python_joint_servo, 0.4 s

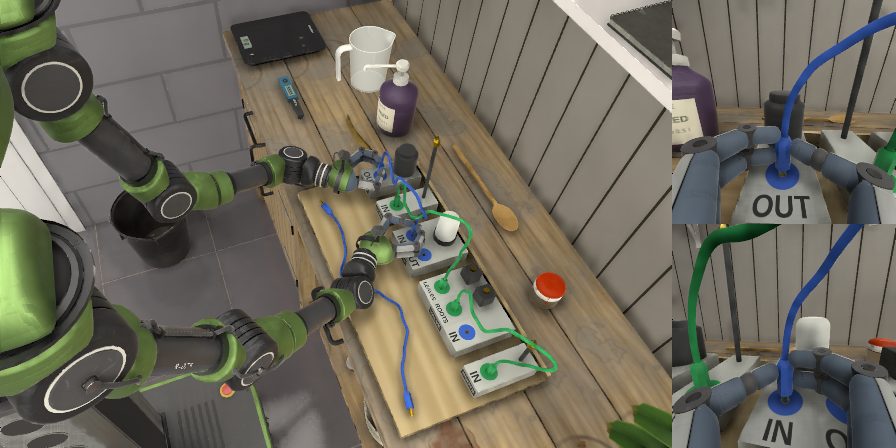R joints -26 22 41 136 -36 -58, 704 93 92, 98 18 7, 17 -98 8, 9, tips 0 -13 129, 12 13 131, -12 13 131. L joints 19 11 62 96 -59 -19, 704 290 92, 100 1 -4, 0 -100 -5, 9, tips 0 13 129, 12 -12 130, -12 -13 131. Torso joints 743. Base. Camera 259 -512 1099, 21 54 -81, 94 -35 2
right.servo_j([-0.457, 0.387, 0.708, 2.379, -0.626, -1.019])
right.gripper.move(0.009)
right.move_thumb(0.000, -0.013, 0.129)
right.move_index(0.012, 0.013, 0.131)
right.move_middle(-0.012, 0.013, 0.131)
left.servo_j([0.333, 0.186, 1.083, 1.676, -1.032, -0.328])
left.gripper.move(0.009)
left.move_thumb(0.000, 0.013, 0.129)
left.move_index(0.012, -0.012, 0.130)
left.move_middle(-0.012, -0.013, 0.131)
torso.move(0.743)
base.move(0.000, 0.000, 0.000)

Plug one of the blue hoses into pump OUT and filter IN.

right.servo_j([-0.455, 0.466, 0.504, 2.477, -0.717, -1.142])
right.gripper.move(0.000)
right.move_thumb(0.000, 0.001, 0.120)
right.move_index(0.012, 0.001, 0.125)
right.move_middle(-0.012, 0.002, 0.124)
left.servo_j([0.333, 0.216, 0.984, 1.708, -1.037, -0.399])
left.gripper.move(0.000)
left.move_thumb(0.000, -0.001, 0.120)
left.move_index(0.012, -0.001, 0.124)
left.move_middle(-0.012, -0.001, 0.125)
